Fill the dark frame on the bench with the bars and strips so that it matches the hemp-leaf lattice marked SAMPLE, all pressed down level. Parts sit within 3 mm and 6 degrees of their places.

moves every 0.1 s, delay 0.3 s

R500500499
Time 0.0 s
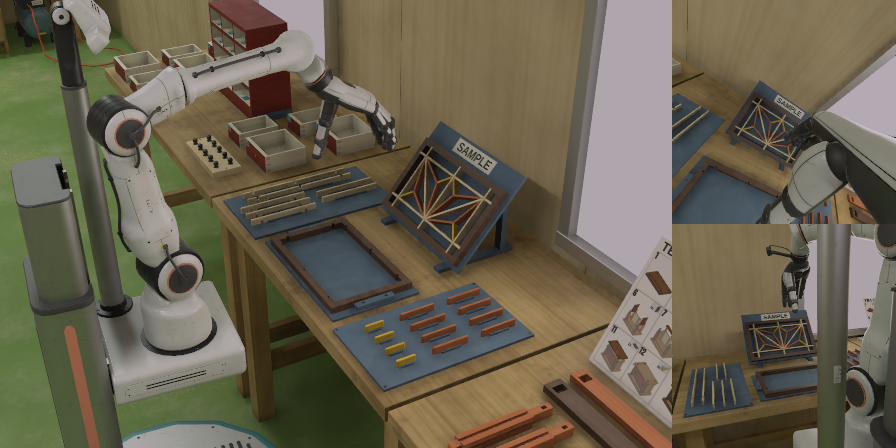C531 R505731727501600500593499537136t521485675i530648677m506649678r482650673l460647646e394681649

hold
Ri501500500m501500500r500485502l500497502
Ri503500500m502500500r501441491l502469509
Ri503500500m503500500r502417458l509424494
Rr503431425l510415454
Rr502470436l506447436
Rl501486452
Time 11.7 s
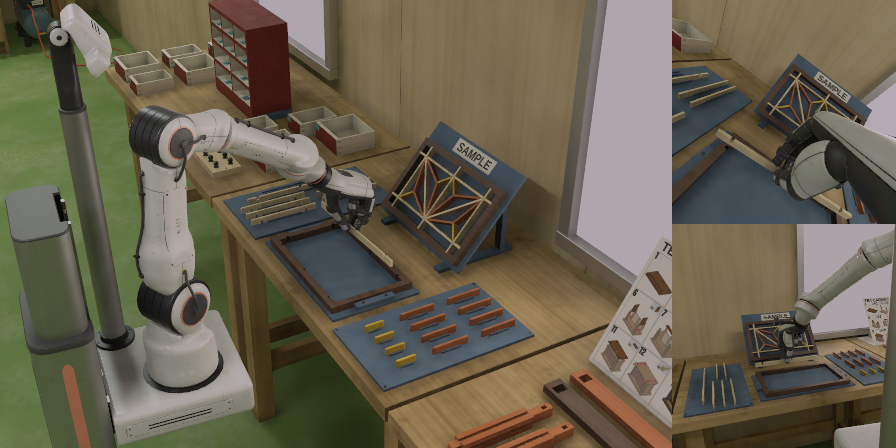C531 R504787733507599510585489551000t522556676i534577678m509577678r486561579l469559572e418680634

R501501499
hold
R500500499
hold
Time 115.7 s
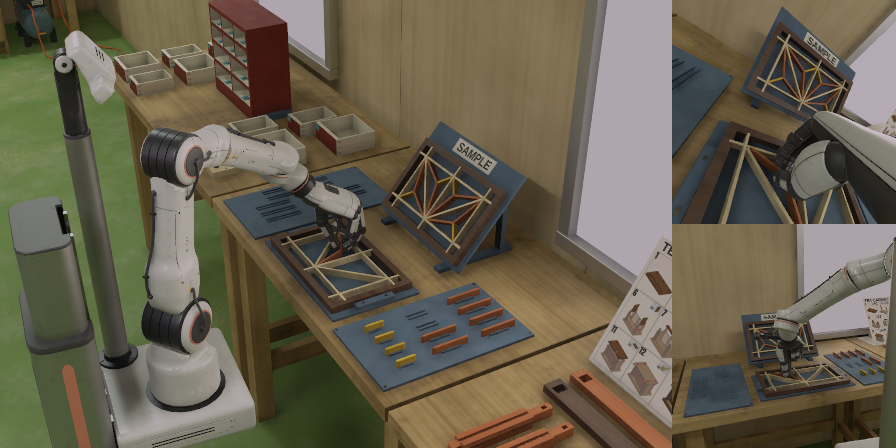C531 R498801733506600501599494516000t521555676i533577678m507575677r486561579l469559572e420694640

hold
Rt501522492i499490496m500487493
Rt500508498i500497499m500495498
Rt500499500i500501500m500501500
Rt500499500i499502500m500501500
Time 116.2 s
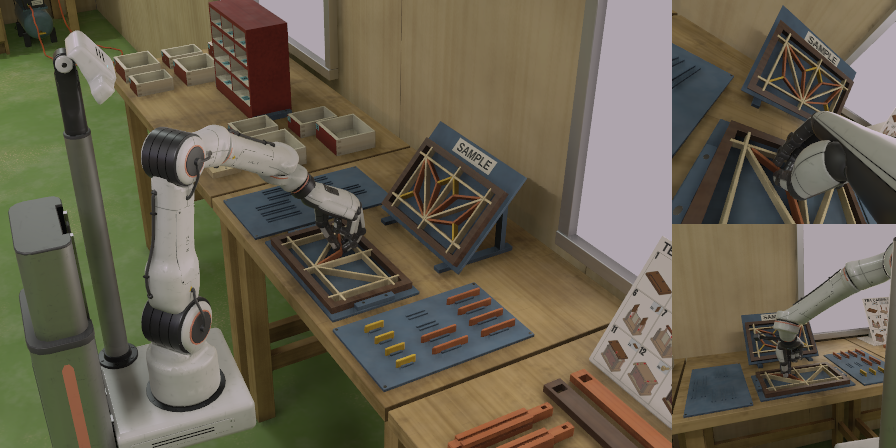C531 R498801733506600501599494516000t520555676i533577678m507575677r486561579l469559572e420694640

Rt500499500i499502500m500502500
Rt500499500i500502500m500502500
Rt500497499i500503500m500503499
Ri500504500
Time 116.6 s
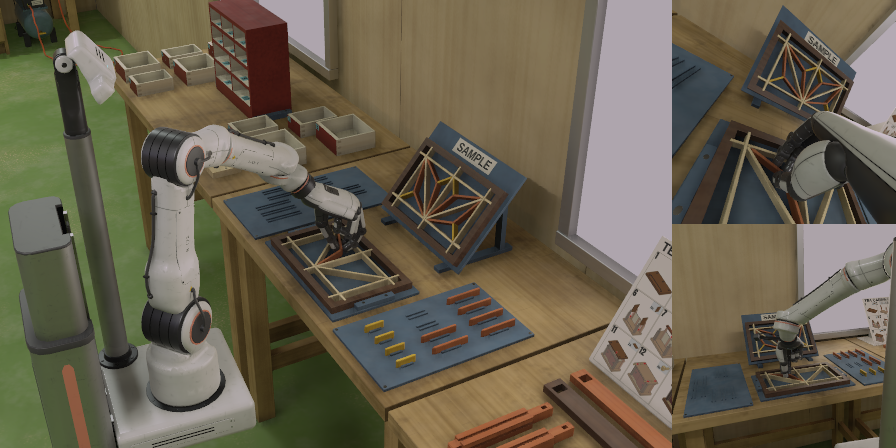C531 R498801733506600501599494516004t520552677i533578678m507577678r486561579l469559572e420694640

Rt500499500
hold
Ri501504501
R500498499
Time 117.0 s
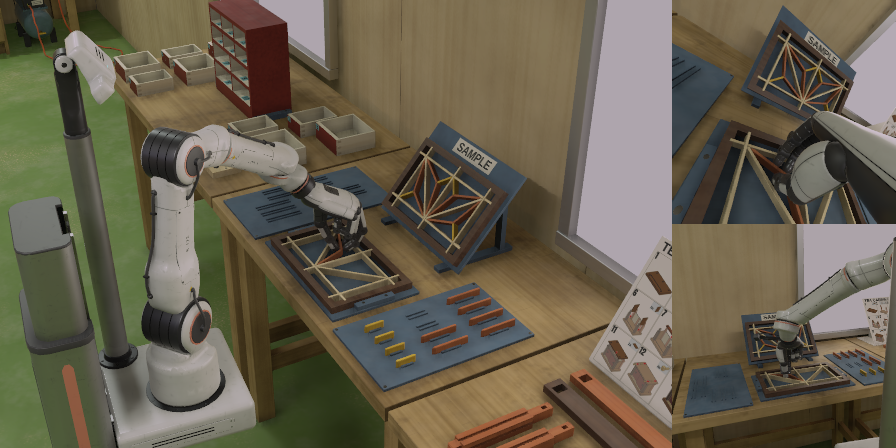C531 R498801733506600501599494516009t520550676i532580677m507580677r486561579l469559572e420694640

R500496499
R500490499
R501484497500501500500i500504501
R505481485500505500500i500500501m500501501r500499502l500499502
R509482471500509499500t501500500i500499500m501502501r500498506l501498505
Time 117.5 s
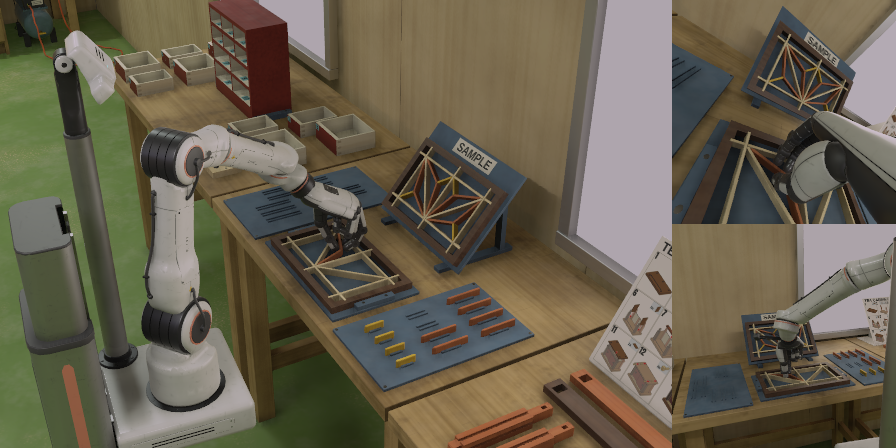C531 R498801733506600501599494516009t520550677i533581677m507580677r486561579l469559572e420694640

R514486456500514499500i501498500m501502501r500498505l502496506
R517491446500517500500m501502500r500498509l501498507
R519495441500519500500
R519497440499520499500r500499507l500501504
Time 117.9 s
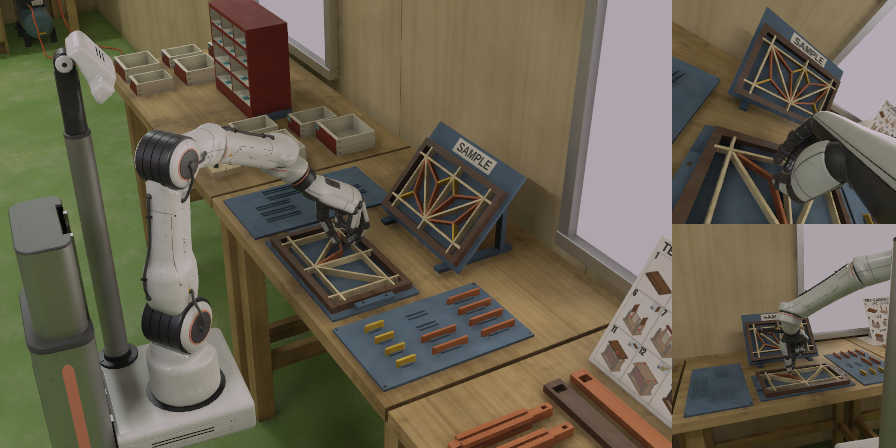C531 R500794727507600501599493509011t520550677i533584678m508581678r486560582l469558575e417693635

R519498440498520499500r500500503l501500503
R519498439498520499500r500500503
R519499439498520499500
R519500439498520499500l500500501
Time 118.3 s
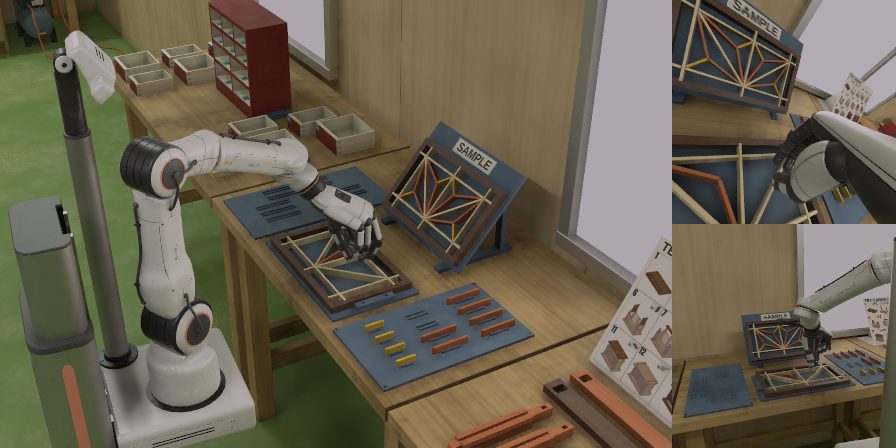C531 R508791702507600501598493481011t521550677i534583678m509583678r486557591l469556582e412693626

R519501440498520499500
R519500440498520499500
R520500439498520499500
R520501440497520499500
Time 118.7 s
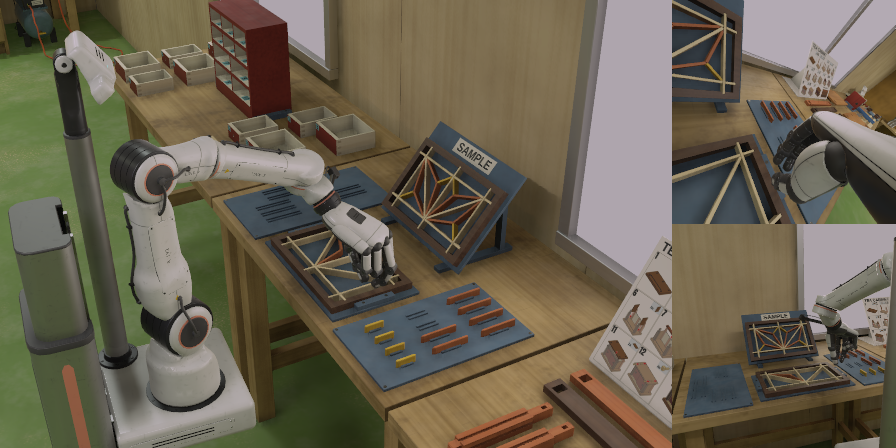C531 R516791676507600498588493454011t521550677i534583678m509583678r486557594l470556584e409693624

R519503441497520499500
R519504441497519499500
R516504450497516499500
R513504461497513499500
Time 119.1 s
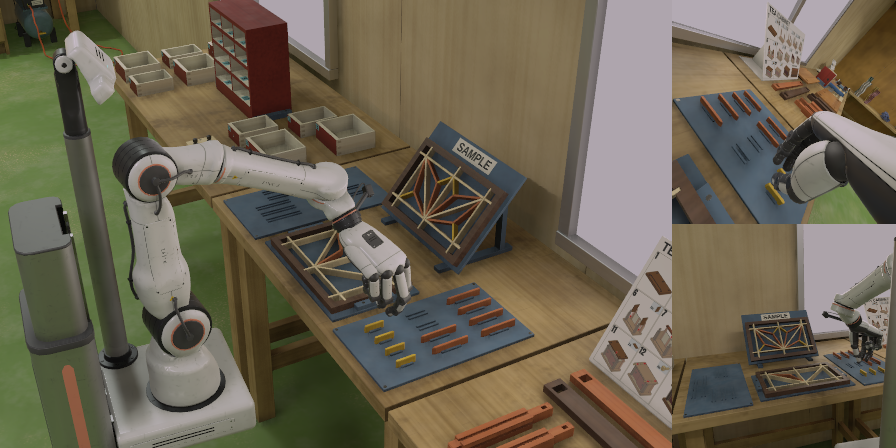C531 R524791653506600496573493433011t521550677i534583678m509583678r486557594l470556585e410693626

R509504473498509498500
R506505482498506499500
R503504490498504499500
R502504495
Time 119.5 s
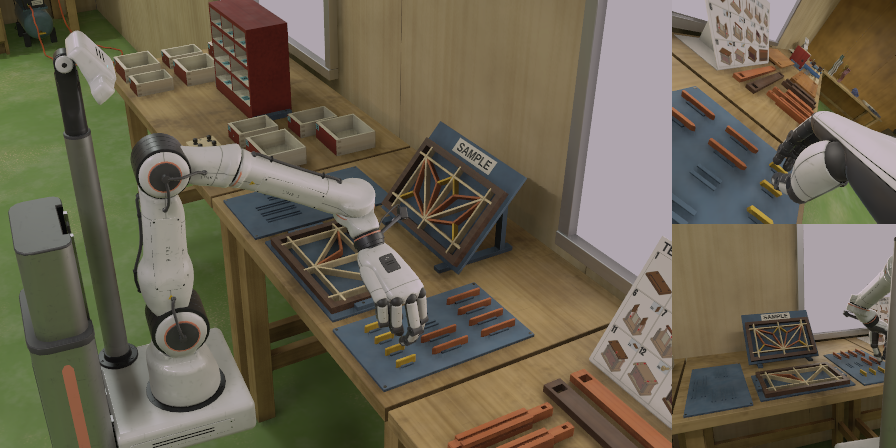C531 R532792628505600493552491415011t521550677i534583678m509583678r486557594l470556585e416693629

hold
hold
hold
hold
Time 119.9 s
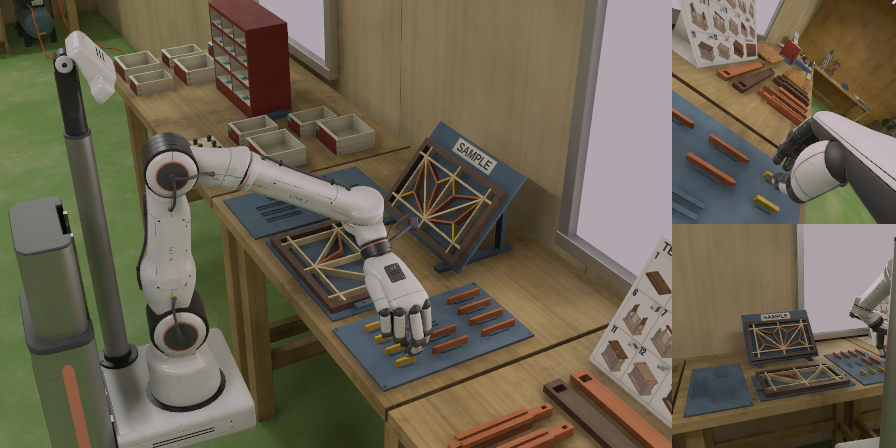C531 R534794623506599491546490412011t521550677i534583678m509583678r486557594l470556585e420693630

hold
hold
hold
R499500500
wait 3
R499505501
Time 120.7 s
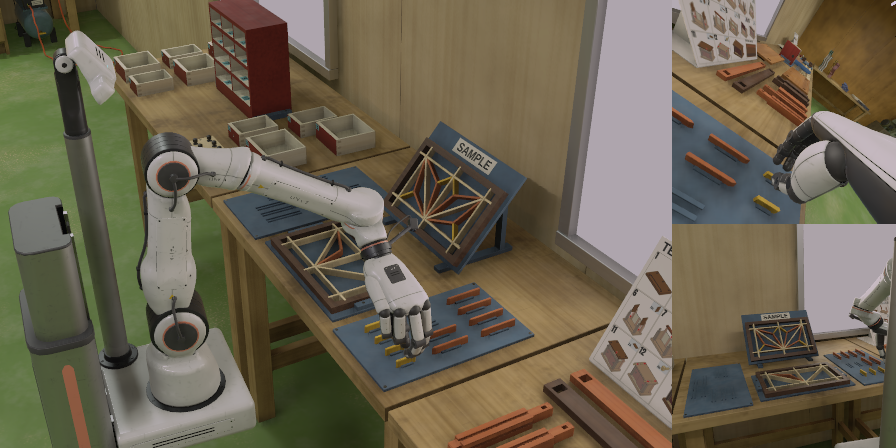C531 R534795623506599491546489412011t521550677i534583678m509583678r486557594l470556585e420693630

R498510501500501501500
R499512500
R499512500
R499510499
R500506500
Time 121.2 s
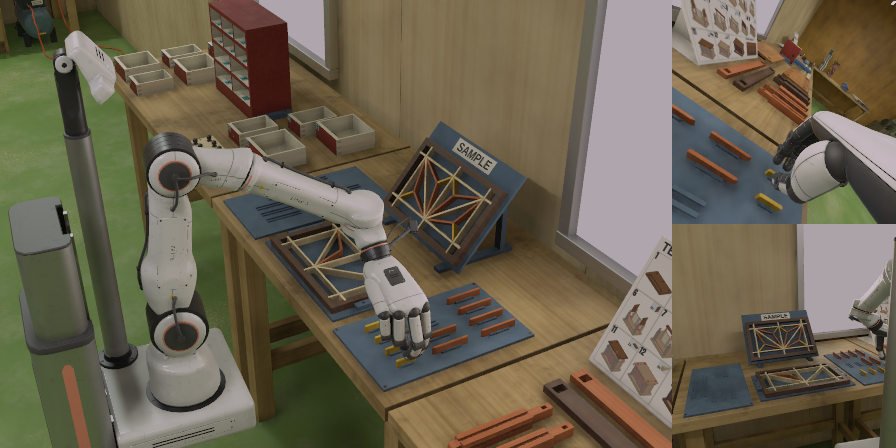C531 R533797623505599491546489412011t521550677i534583678m509583678r486557594l470556585e421693630

R500502500
R499501500
hold
hold
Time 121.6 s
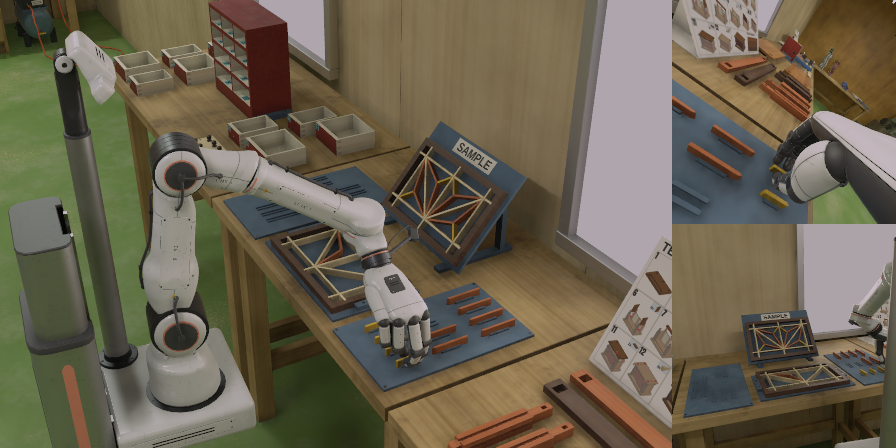C531 R533801623505599491546490412011t521550677i534583678m509583678r486557594l470556585e423693631

R500500499t500503500i500497500m500498500
Rt500505500i500495500m500496500
R500500499i500494500m500496500
R500499499t500505500i500494500m500496500
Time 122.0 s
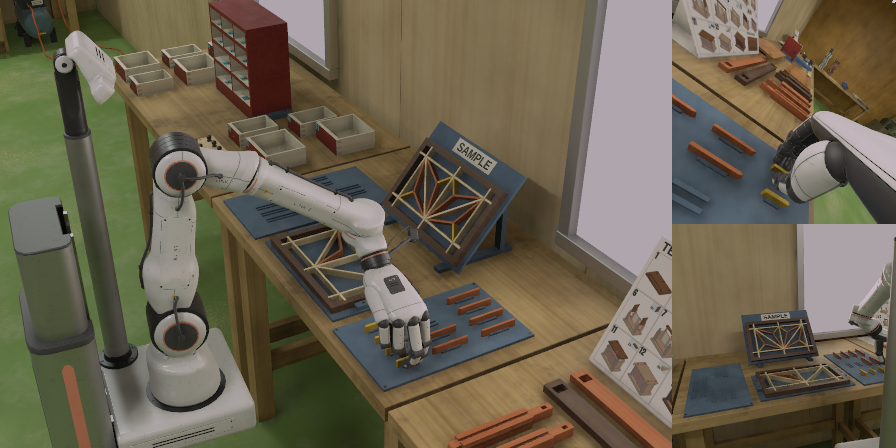C531 R533802623505599491546490412011t521550677i534583678m509583678r486557594l470556585e423693631

R500498499t500500499i500499500m500495500
R500496500t501507498i499496498m500498499r500500499
R500490500t502519493i498491496m500494496r500500496l501500497
R499483502500498500500t503530488i497486494m499490493
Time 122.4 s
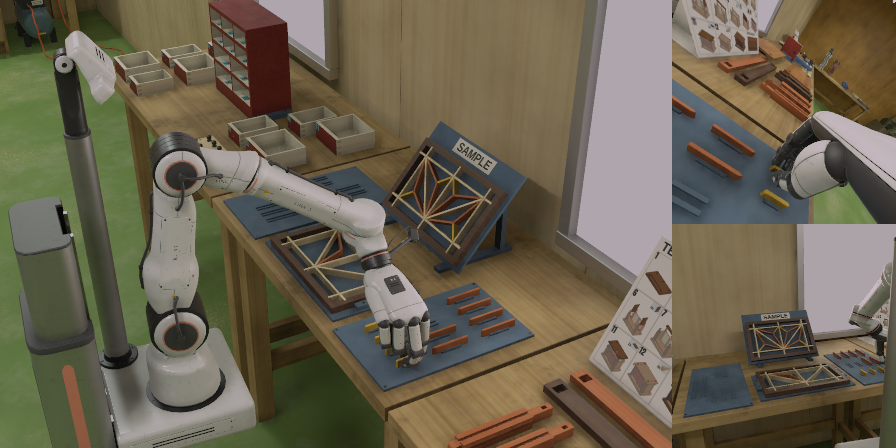C531 R533802623505599491546490412003t521553677i534577679m509579678r486557594l470556585e423693631

R495480513501491499500t504530487i496485494m499487493r500500496l501501496
R491481526501483499500r500500496l501501496
R486486541501473499500r500500496
R482491553502465498500t504528489r499500496l500501497
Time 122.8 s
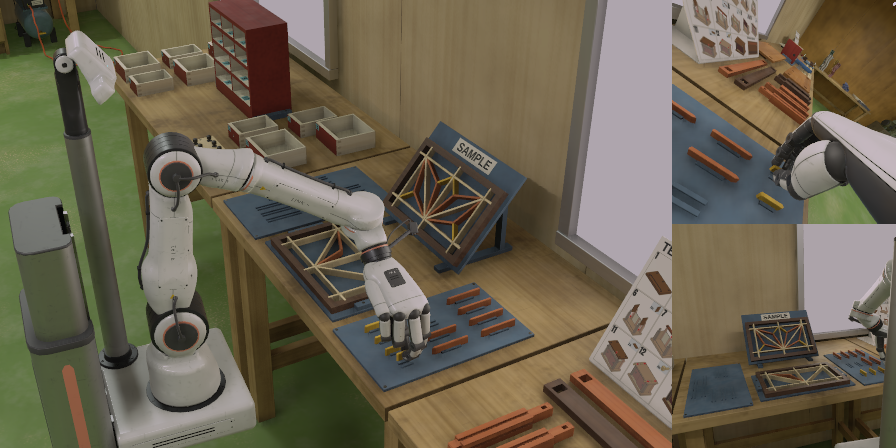C531 R533796624505599491548490413000t521556676i534576678m509578677r486557591l470556582e421693630

R481495557503462498500r499501496l500501497
R481497557503461499500
R482498557504462500500r500501496l500501497
R482498557505462500500
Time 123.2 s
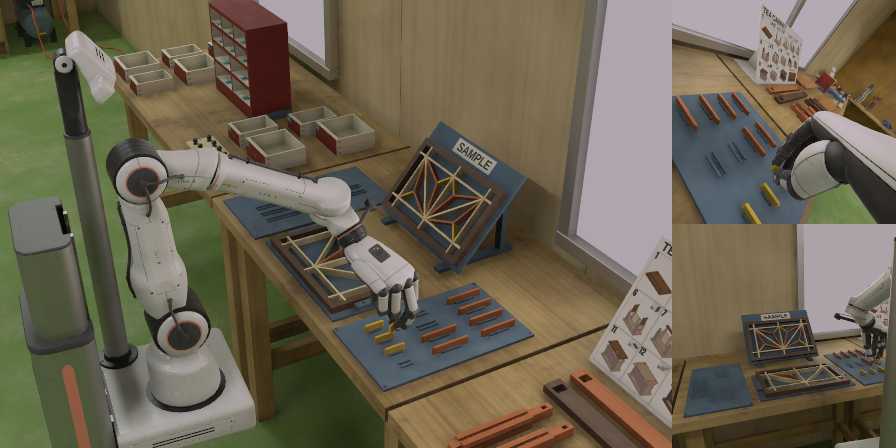C531 R527791644511599495581489442000t521556676i533577678m509578677r486557586l470557577e405693625

R485499550504466500500r500501497l500501497
R487499542504471501500
R489500537504475501500r500502498
R491499533504478501500
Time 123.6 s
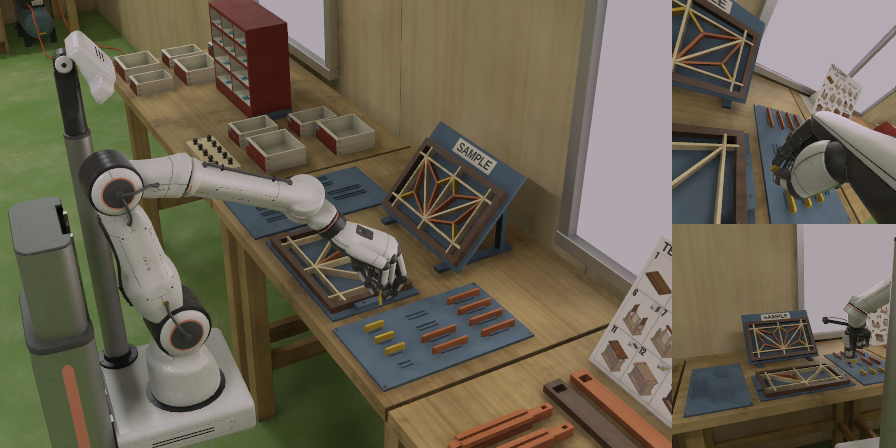C531 R519790669511599504599489495000t521556676i533577678m509578677r486558581l469559574e394695618

R492500529504480501500
R493500527504482501500
R493500528504482501500
R492500528503482501500
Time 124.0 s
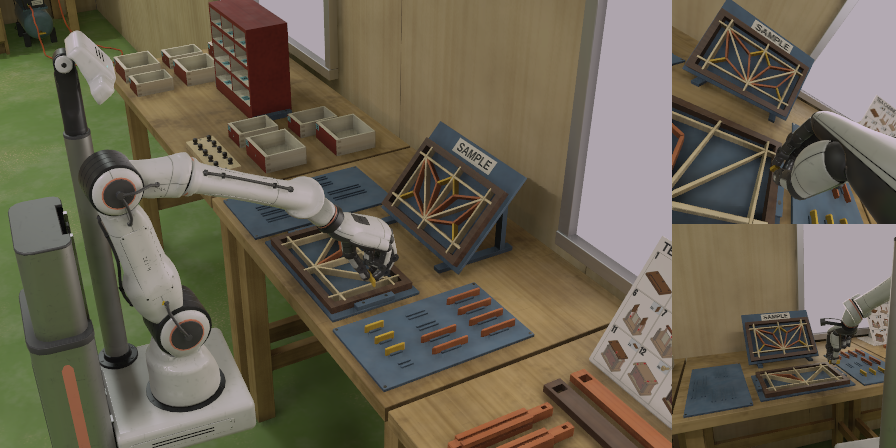C531 R514790685508599509595490530000t521556676i533577678m509578677r486560579l469559572e395695618

R492500530503481501500
R491500533503479502500
R490501537503476502500
R489502542503473502500
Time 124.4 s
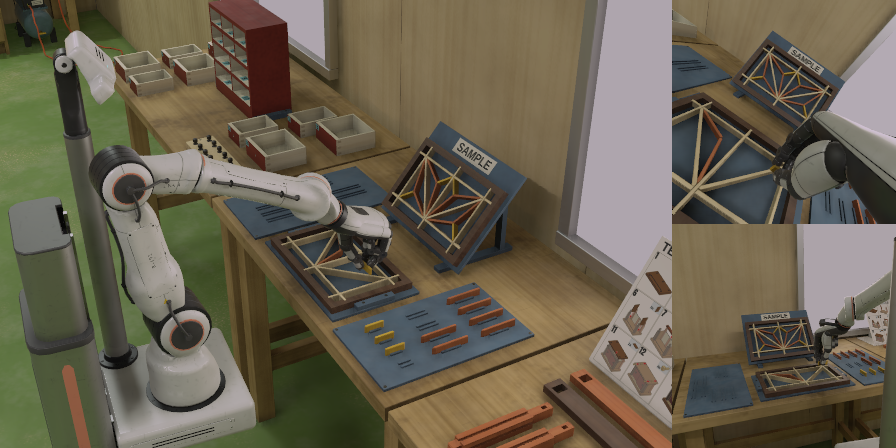C531 R511790697504599513583489555000t521556676i533577678m509578677r486560579l469559572e399694620

R489503541503473502500
R490504537503476503500
R492504529503481503500
R495504520503487502500
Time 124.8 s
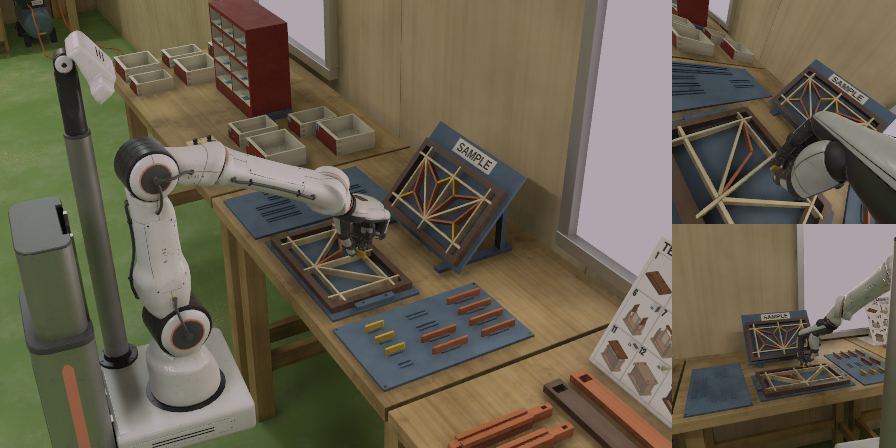C531 R506791714497599514557490581000t521556676i533577678m509578677r486560579l469559572e410693626

R497504512502492501500
R498504506501496501500
R499503502
hold
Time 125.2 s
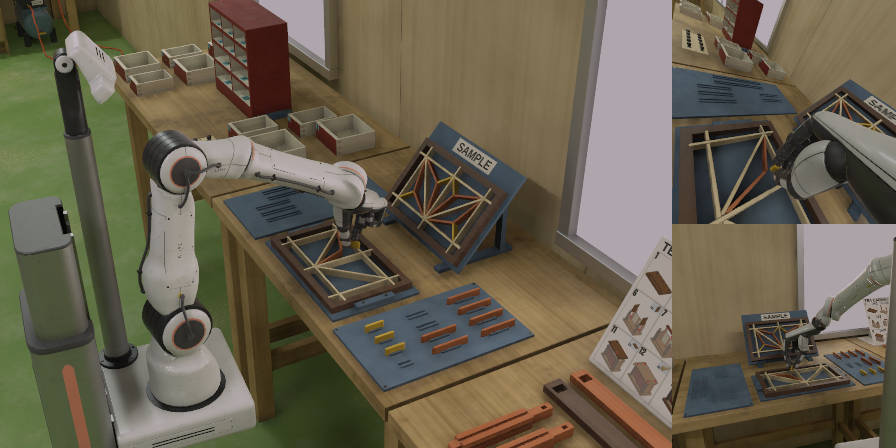C531 R503793725492599514536490593000t521556676i533577678m509578677r486560579l469559572e422693633

R500500499501500500500
hold
hold
hold
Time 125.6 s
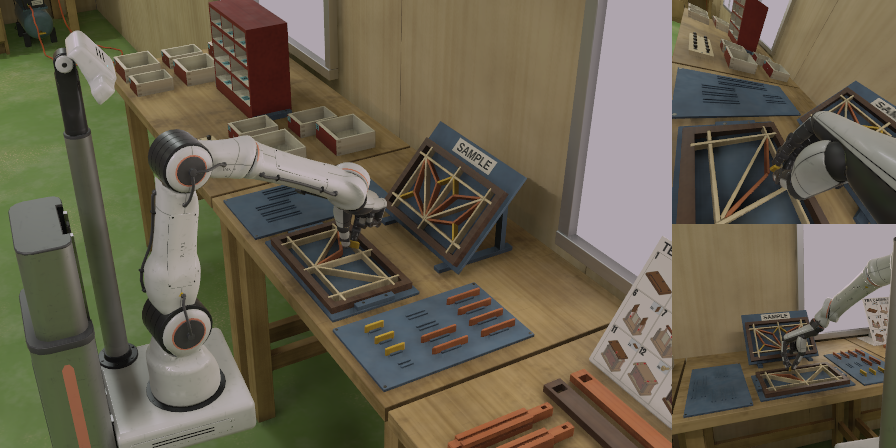C531 R502794727490599514532490594000t521556676i533577678m509578677r486560579l469559572e424693635

hold
R500503499499500500500
R500506499498500501500
R500506499
R500504499
R501502499500500499500
